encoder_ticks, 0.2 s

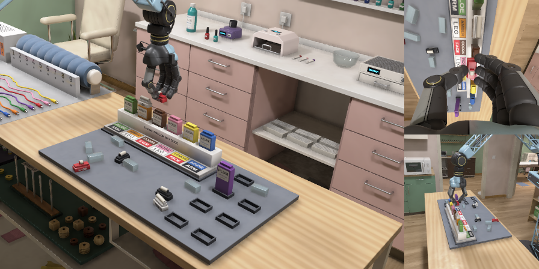R joints -16 49 13 84 -14 46 12, 779 325 1064, 5 2 -100, 93 37 5, 14, tips 0 -19 176, 30 14 178, 0 18 178, -30 17 177. Torso joints 679. Camera 172 -1129 1692, 43 79 -44, 89 -44 8
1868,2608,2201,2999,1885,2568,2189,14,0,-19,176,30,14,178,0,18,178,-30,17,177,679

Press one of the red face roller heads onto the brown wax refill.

1859,2633,2202,2968,1882,2572,2183,0,0,-15,174,30,14,178,0,13,177,-30,17,177,679
